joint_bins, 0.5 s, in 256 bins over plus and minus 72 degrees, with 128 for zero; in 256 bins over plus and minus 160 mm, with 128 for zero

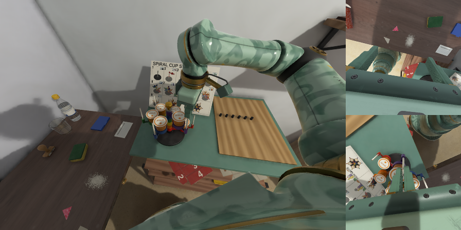R joints 96 47 -77 127 143 -126 80, 358 -175 283, 0 0 -100, -71 71 0, 5. L joints 112 78 -83 116 -130 141 -131, 361 387 347, 0 0 -100, 89 -45 0, 110. Torso joints 382. Base. Camera 124 -28 577, 62 -24 -75, -36 -93 0

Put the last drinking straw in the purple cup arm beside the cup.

124 129 128 129 124 129 127 18 128 128 128 128 128 128 128 255 128 128 128 128
